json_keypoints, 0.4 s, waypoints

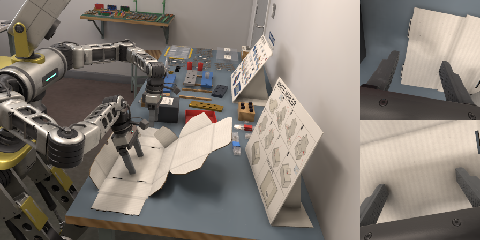R 421 -74 17, 35 0 -93, -1 -100 0, 100. L 428 195 44, 1 -7 -100, -2 -100 7, 60. Base. Camera 654 -1108 677, -8 90 -43, 99 12 7
{"right": {"points": [378.3, -73.2, 129.5, 421.6, -13.6, 17.4, 420.1, -133.7, 17.3]}, "left": {"points": [426.8, 203.3, 164.0, 426.7, 155.0, 47.0, 428.7, 234.8, 41.5]}, "base": [0.0, 0.0, 0.000]}

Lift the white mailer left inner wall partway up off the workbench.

{"right": {"points": [381.0, -73.9, 117.4, 422.2, -13.8, 4.7, 421.3, -133.8, 4.3]}, "left": {"points": [427.8, 202.1, 161.6, 427.4, 153.7, 44.8, 429.2, 233.4, 39.0]}, "base": [0.2, -0.1, 0.000]}
